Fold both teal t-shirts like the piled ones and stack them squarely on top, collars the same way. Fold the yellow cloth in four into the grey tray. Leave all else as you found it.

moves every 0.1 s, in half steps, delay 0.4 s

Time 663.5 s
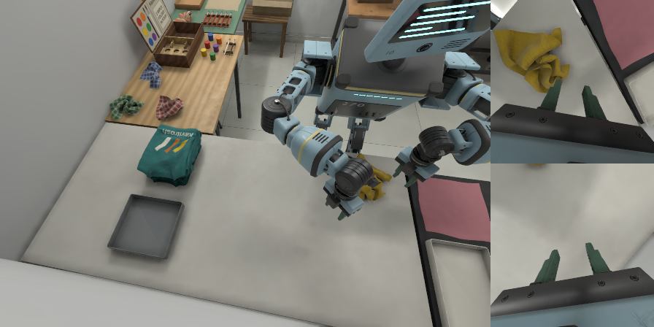C559 R570694320504600492548491413050e521648386 L638701350504600492549491413040e713645355

hold
hold
R500502500
Re500498500 L500502500e500498500
Le498496500
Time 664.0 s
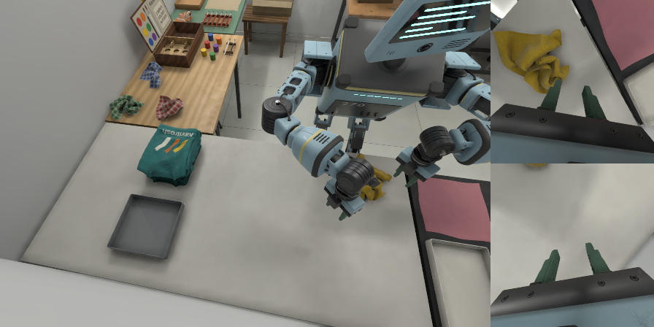C559 R571694320504600492549491413050e522648386 L638701350504600492549491413040e714645356

R500500500e500490502 L500502500e500488502
R500504500e500488502 Le500486500
Re502484502 Le500484502
R500502500e502484504 L500502500e498484502
R500504500e504480504 Le498480504
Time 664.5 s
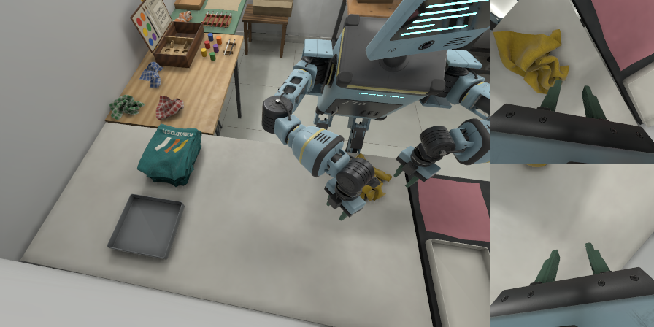C559 R571694320504600492549491413050e522647386 L638701350504600492549491413040e714645356

Re506476506 Le498474506
Re508476506 Le496474506
Re508474506 Le496474508
R498504500e510476507 Le496474508
Re514474507 Le495472510
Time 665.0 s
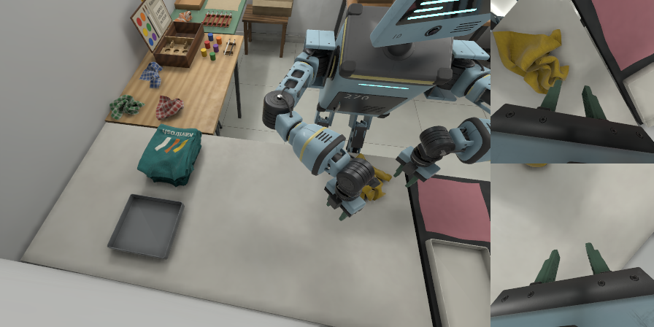C559 R571695320504600492549491413050e523643387 L638701350504600492549491413040e713640356

Re519472509 Le493470512
Re521474511 Le493468516
Re525474513 Le491468519
R500500500e527476513 Le491470519
Re527480513 Le491474519
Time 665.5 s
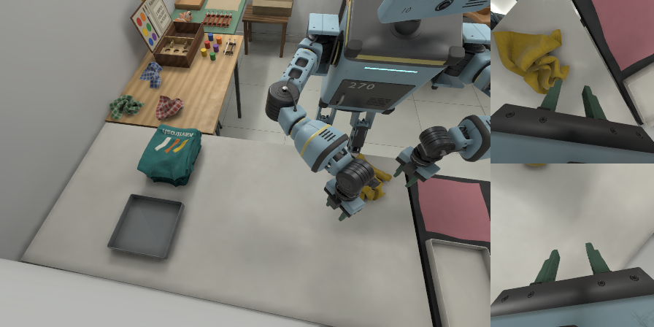C559 R571695320505600493549491413050e525636389 L638701350504600492549491413040e712633359

Re527484511 L502500500e493478518
R498496500e525486511 Le495482516
Re521490509 L500496500e495486514
R500496500 Le497488510
hold
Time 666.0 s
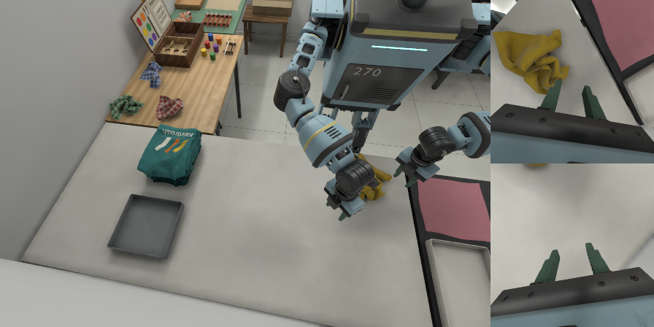C559 R571695321505600493549491413050e532629392 L638701350504600493549491413040e710624364

hold
hold
hold
hold
hold
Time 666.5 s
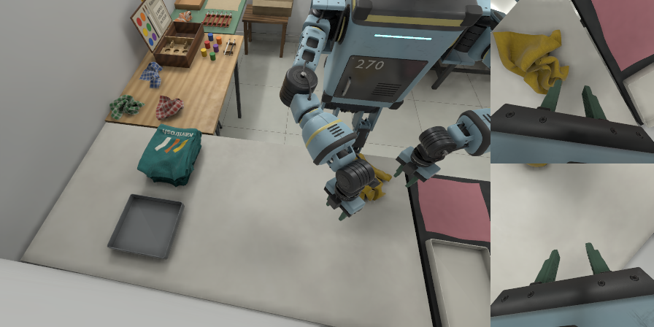C559 R571695321505600493549491413050e537627394 L638701350504600493549492413040e708621367

R506500502500494502500 L500498506
R514502507500486502500 L499500512500498500500
R523506513500478502500 L497502520
R527508514498472502500 L497502526500498502503
R531510516498468504500 L496502530502496502500
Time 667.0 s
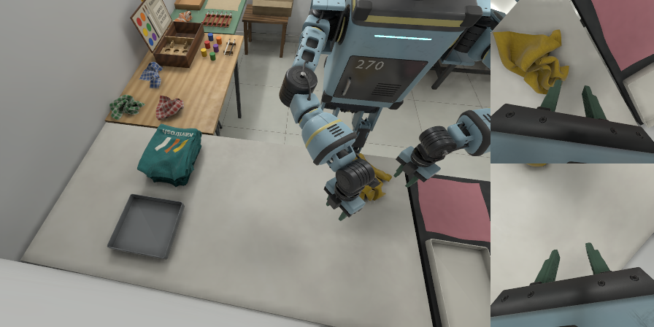C559 R571695321505600493549491413050e537627394 L638701350504600493549491413040e708621367

R531508516500468504497 L496502530
R533510516500468502500 L496504530502498500500
R531510516500468502500 L496504530502496500500
R531512518500468502500 L494504530
R531512518500470504500 L494504530500498502500e494498502
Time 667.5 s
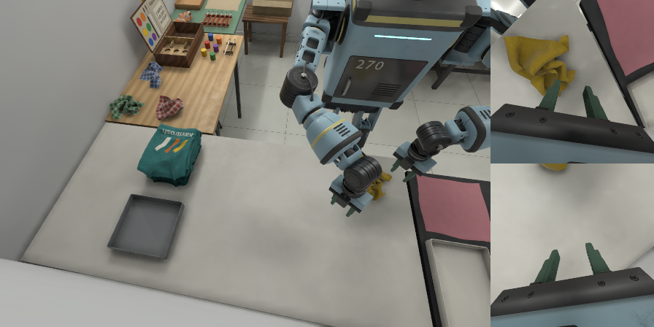C559 R578697324504600493569492428050e537627394 L637702357504600493551493414043e709622367

R531512518500468504500 L494506532502496502500
R529510516500468502500 L494504532
R527518520502470502500 L492508533502496500500
R529512518500470502500 L492504531
R529512518500468502500 L492504533502498502500
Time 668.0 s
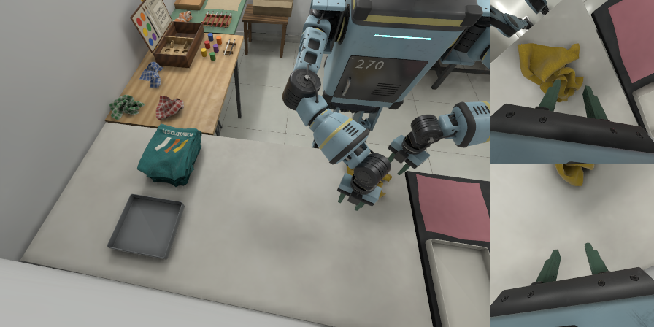C559 R586700329503600494587495451047e539629394 L636703365503600494553493416043e708622367

R529514518502468502500 L492504535502496502500
R529514518502468504500 L490506533
R527514518500468504497 L490506533502496500500
R527516520500470502500 L490506533502496502500
R527516520502470502500 L488506533502496502500
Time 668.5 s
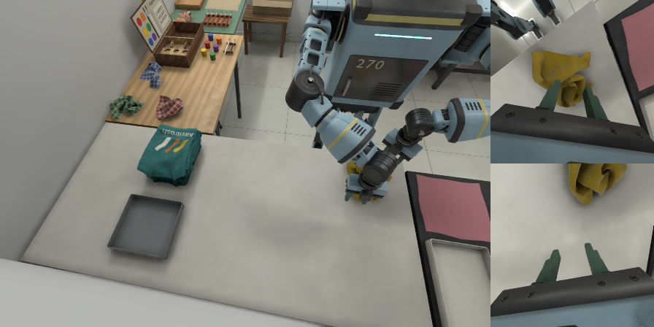C559 R594704334503600496598496479047e542630393 L634705374502600496556496417043e706624367

R527516520502468502500 L488508535e480504497
R527518520502468502500 L488508535502496500500
R527518520502470502500 L486506535502496502500
R527518520502470502500 L486508537502496502500
R525516519502472502500 L488508533502496502500
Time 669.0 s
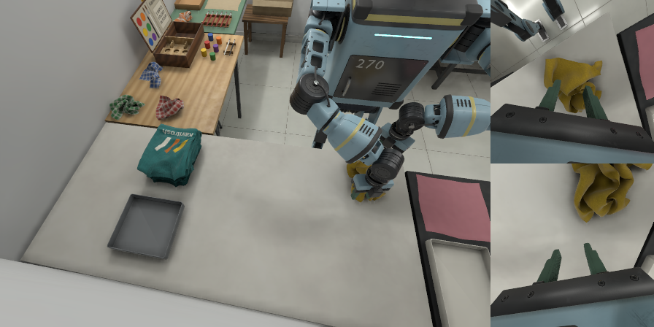C559 R602708340501600497600499508044e546632392 L631706383501600498559497419043e703627366

R519514515500476502500 L490506529
R515510511500482500500 L491504521
R511506509502488500500 L493502514502498500500
R506504504500494500500 L496502508
R502502500500498500500
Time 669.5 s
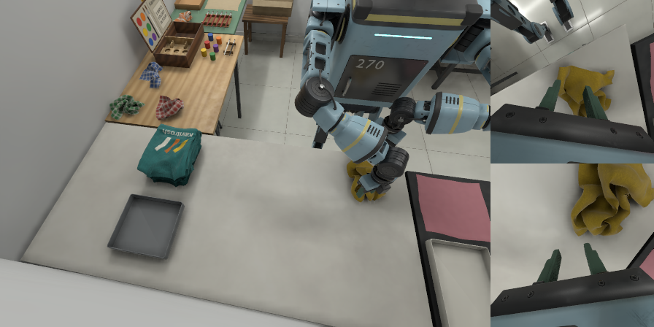C559 R609713345500600499593500536044e550635392 L628709392500600499562499422043e697629366

R500500500
hold
R500500500500500500497
R502504502500500500497 L496508500
R502510502 L492518500500498500503
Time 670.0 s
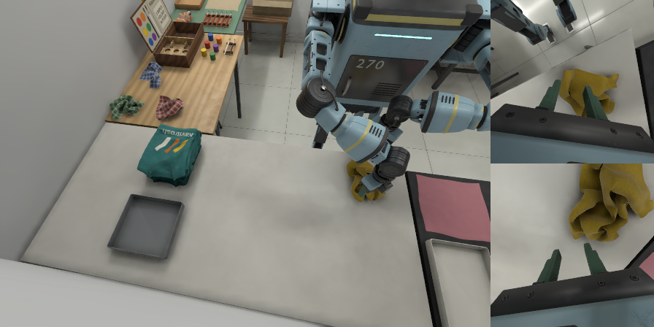C559 R611714346500600500590500543044e552636391 L627709395500600500563500422043e695631366

R504518502 L488530501500496500500
R506524504500500500495 L486536501
R506528504 L486540501498498500500
R504530502 L488540501498498500500e482522503
R502532500 L494538500500498500500e488520503
